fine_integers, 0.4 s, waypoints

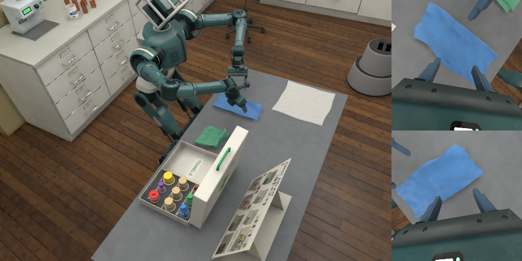R 544 -96 85, 13 34 -93, 92 -38 -1, 74. L 469 36 85, 18 -41 -89, -92 -40 0, 74. Base. Camera 1055 -1300 1343, -38 56 -74, 87 49 -8
54387,-9609,8479,-24025,-16050,-4454,7413,46873,3619,8528,23690,-15511,5608,7396,0,0,0

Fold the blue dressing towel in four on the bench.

50514,-7632,6500,-20055,-19603,-4366,7913,50341,4993,6491,19394,-19514,4920,7896,-3,-17,0
